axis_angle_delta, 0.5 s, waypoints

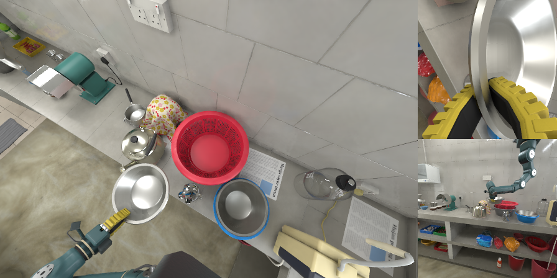R 17 279 298, 77 -5 -64, 64 -4 77, 2. Base. Camera 248 28 939, 31 18 -93, 50 -87 0

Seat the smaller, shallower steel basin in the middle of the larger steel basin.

position: 0.0 0.0 0.0; rotation: 0.07 -1.00 0.07 0.3; gripper: 0.0
base: 0.3 -14.6 0.0
